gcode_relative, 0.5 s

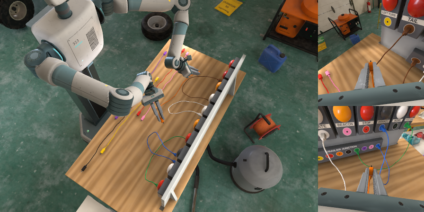R 596 -32 173, 62 -34 -71, -48 -88 0, 14. L 621 384 153, 44 55 -71, 78 -62 0, 14. Base. Camera 911 -521 1446, -26 38 -89, 85 53 -2

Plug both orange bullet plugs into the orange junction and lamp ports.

T1 G91 G1 X62.8 Y52.1 Z33.3 A-0.2 B-0.1 C19.6 S0.0
T2 G91 G1 X35.1 Y-40.1 Z26.6 A0.2 B-0.2 C-19.6 S0.0
